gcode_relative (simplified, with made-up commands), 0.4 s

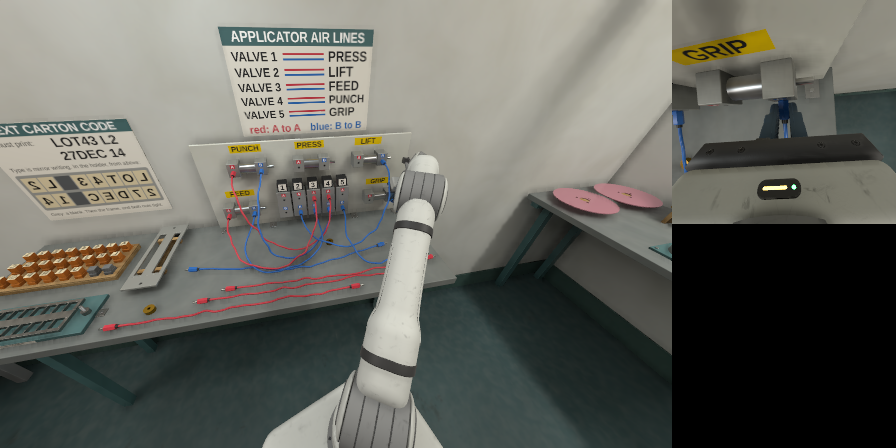R 624 -521 102, 50 -2 -87, -29 -94 -15, 14. Base. Head -29 37. Camera 0 108 601, 70 -39 -60, -49 -87 0

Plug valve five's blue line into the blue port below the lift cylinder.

G91 G1 X0.0 Y0.0 Z0.0 A-0.2 B-0.1 C0.0 S25.5
